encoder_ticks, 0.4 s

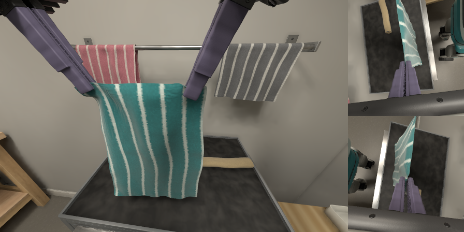R joints 126 13 -65 80 120 -101 -16, 353 44 1347, 12 36 -93, 97 14 18, 7. L joints 156 57 -100 97 138 -106 -29, 326 238 1350, 21 -31 -93, -97 -15 -17, 2. Torso joints 401. Base. Head 15 28. Camera 158 24 1399, 85 23 -47, 26 -97 0
3481,2195,1306,2963,3416,893,1869,7,3827,2702,905,3154,3621,838,1716,2,401,0,0,2048,2219,2366

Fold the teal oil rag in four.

3481,2195,1306,2963,3416,893,1869,6,3827,2702,905,3154,3621,838,1716,3,401,0,0,2048,2219,2366
